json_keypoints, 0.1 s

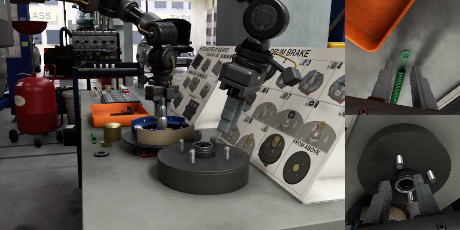R 573 -253 119, -22 22 -95, -72 -70 0, 32. L 565 243 18, 0 0 -100, 91 41 0, 24. Camera 290 -846 274, 27 94 -21, 96 -27 0
{"right": {"points": [599.0, -279.2, 232.8, 591.6, -234.4, 118.7, 554.3, -270.7, 118.7]}, "left": {"points": [565.5, 242.9, 138.0, 585.4, 252.1, 18.1, 545.5, 234.1, 18.0]}}

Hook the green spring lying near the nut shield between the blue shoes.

{"right": {"points": [598.8, -279.4, 232.9, 591.4, -234.5, 118.9, 554.2, -270.8, 118.8]}, "left": {"points": [563.7, 243.5, 133.8, 584.5, 252.4, 14.0, 544.6, 234.4, 13.7]}}
